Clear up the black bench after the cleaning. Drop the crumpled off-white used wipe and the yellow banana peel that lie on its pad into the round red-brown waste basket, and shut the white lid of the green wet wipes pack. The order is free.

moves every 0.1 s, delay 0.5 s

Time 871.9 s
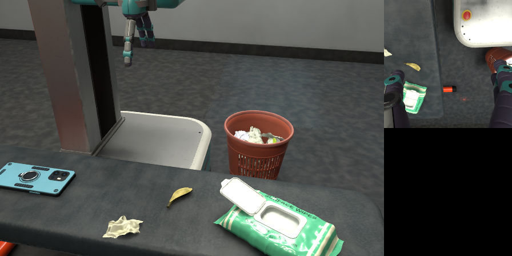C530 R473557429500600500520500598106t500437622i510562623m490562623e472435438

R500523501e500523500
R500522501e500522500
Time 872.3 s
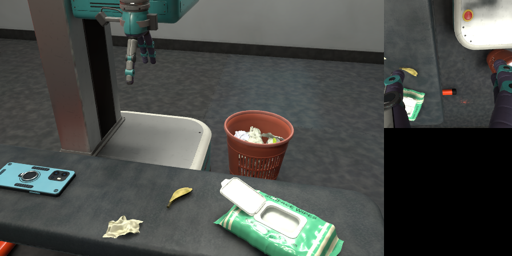C530 R473568429500600501520499598106t500437622i510562623m490562623e472446437

R500524500e500524499
R500524501e500524499
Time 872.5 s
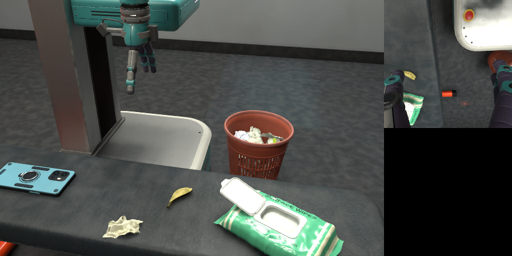C530 R473572429500600501520499598106t500437622i510562623m490562623e472449437

R500523501e500523500
R500524501e500523499
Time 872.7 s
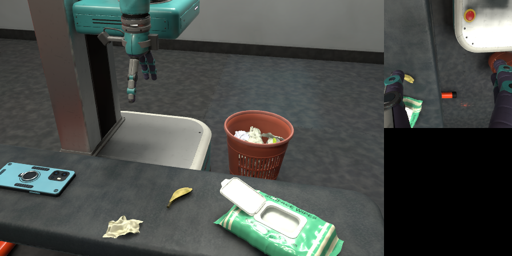C530 R473577429500600501520499598106t500437622i510562623m490562623e472454437

R500523500e500523500
R500521500e500521501
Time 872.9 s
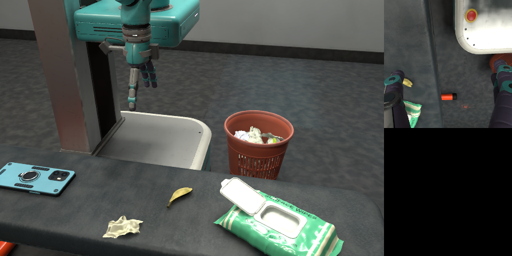C530 R473582429500600501520499598106t500437622i510562623m490562623e472459437

R500517500e501517505
R500512500e500512503
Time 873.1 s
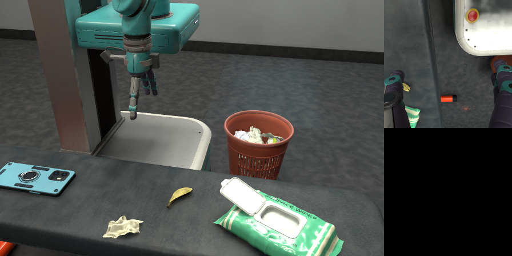C530 R473587429500600501520499598106t500437622i510562623m490562623e472464437

hold
hold
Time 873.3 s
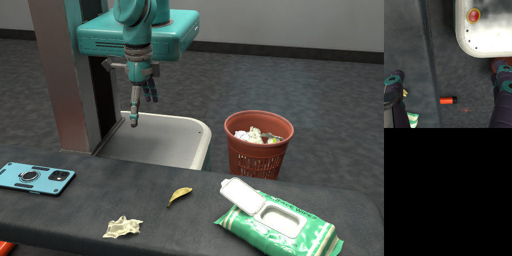C530 R473592429500600501520499598106t500437622i510562623m490562623e472469437

hold
hold
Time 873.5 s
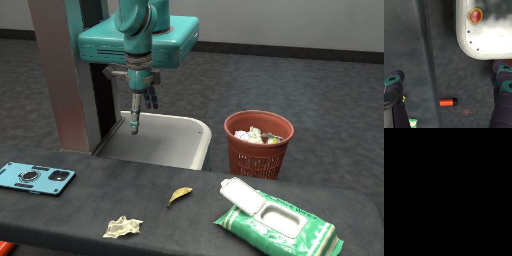C530 R473597429500600500520500598106t500437622i510562623m490562623e472475438

R506499488498503501500t500503500i500497500m500497500
R513496475495506501500t500512500i500489500m500489500
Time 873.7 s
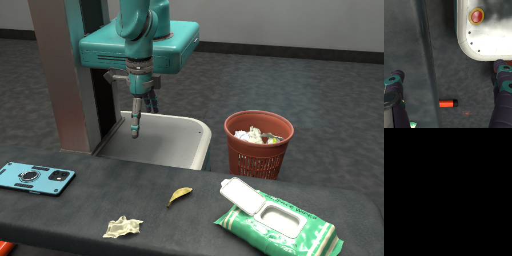C530 R473598429500600500520500598106t500437622i510562623m490562623e472476438

R521494464493509502500i500488500m500488500
R527493458492511502500t500510499i500489499m500489499
